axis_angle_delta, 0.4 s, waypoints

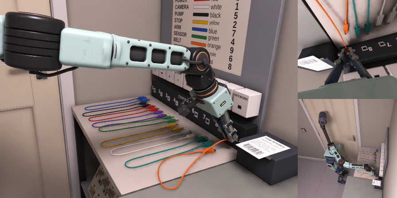R 774 -237 59, 56 0 -83, 0 100 0, 11. Base. Camera 250 -744 405, 42 84 -33, 90 -44 1

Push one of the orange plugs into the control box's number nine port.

position: -0.3 -0.1 0.0; rotation: -0.28 -0.91 -0.29 1.6; gripper: 0.0
base: 0.0 0.0 0.0
